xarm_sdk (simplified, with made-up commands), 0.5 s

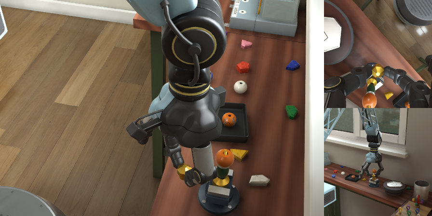R 635 -38 121, 0 0 -100, -67 75 0, 19, tips 0 -22 175, 30 100 174, 0 20 177, -30 95 176. Camera 695 -502 688, -16 72 -68, 98 22 0
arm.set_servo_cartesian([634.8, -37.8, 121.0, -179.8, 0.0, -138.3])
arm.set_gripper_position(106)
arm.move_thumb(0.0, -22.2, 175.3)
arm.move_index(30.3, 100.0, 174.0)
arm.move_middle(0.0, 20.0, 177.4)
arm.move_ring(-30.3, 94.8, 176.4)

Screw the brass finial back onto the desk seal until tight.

arm.set_servo_cartesian([659.5, -24.0, 169.4, -180.0, -0.1, -116.4])
arm.set_gripper_position(22)
arm.move_thumb(0.0, -13.3, 172.0)
arm.move_index(30.3, 94.1, 176.3)
arm.move_middle(0.0, 5.2, 172.0)
arm.move_ring(-30.3, 95.5, 176.3)
